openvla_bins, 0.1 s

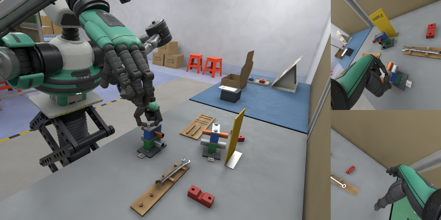R -76 -39 366, -5 91 41, 82 28 -51, 96, tips 15 -12 123, 21 106 124, 4 106 125, -13 107 122, -28 104 102. L -64 65 737, -6 91 42, -97 4 -23, 2, tips 18 -34 106, 18 -58 108, 6 -43 71, -10 -40 63, -21 -39 57. Base. Camera 483, 6 -91 -42

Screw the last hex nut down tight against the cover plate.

128 128 128 128 128 128 255 128 128 128 128 128 128 128 128 128 128 128 128 128 128 128 129 128 128 125 168 145 0 128 127 128 128 129 128 128 128 127 128 128 128 128 128 128 128 128 128
